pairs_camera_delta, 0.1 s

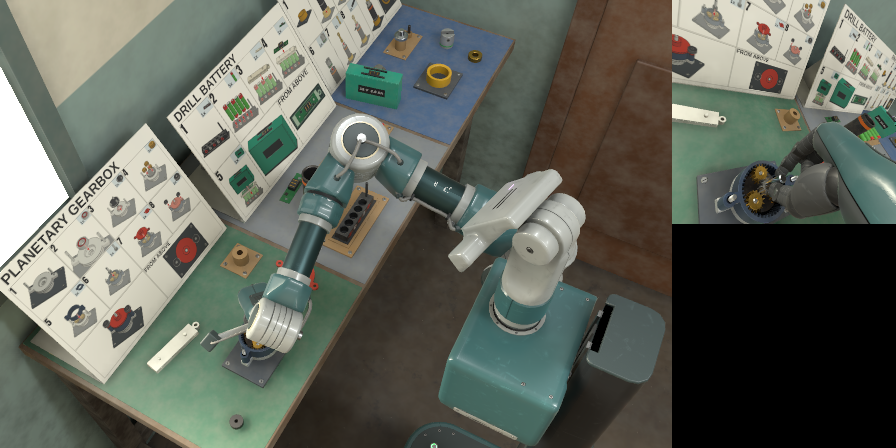R -149 188 1299, -2 55 83, -33 -79 52, 0, tips 16 37 125, 17 58 125, 6 45 63, -10 43 56, -22 42 51. Base. Camera 1265, -2 -59 -81

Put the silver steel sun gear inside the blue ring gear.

position x=+0 y=+0 z=+0 rotation rx=-0.1 ry=-1.7 rz=-2.4 thumb thumb_x=+1 thumb_y=+9 thumb_z=-3 index index_x=+1 index_y=-9 index_z=-3 ring ring_x=+0 ring_y=+0 ring_z=+0 little little_x=+0 little_y=+0 little_z=+0 | base forward=+0 left=+0 turn_left=+0.0
